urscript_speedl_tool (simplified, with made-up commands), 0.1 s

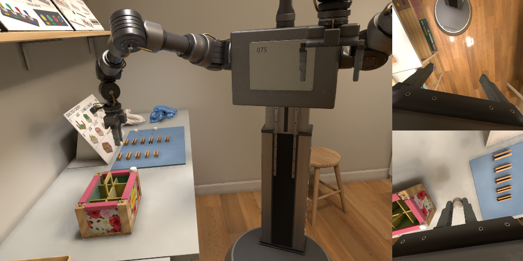R -345 403 1048, 0 100 1, 3 -1 100, 24. L 323 137 707, 0 100 0, 91 0 -41, 110. Base. Camera 576, -3 34 94, 100 8 0

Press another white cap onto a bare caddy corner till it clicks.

right: speedl(in_tool([0.053, -0.223, -0.052, 0.00, 0.00, 0.00]), a=5)
right: rq_move(255)
left: speedl(in_tool([0.000, 0.000, 0.000, 0.00, 0.00, 0.00]), a=5)
left: rq_move(0)
set_base([0.000, 0.000, 0.00])
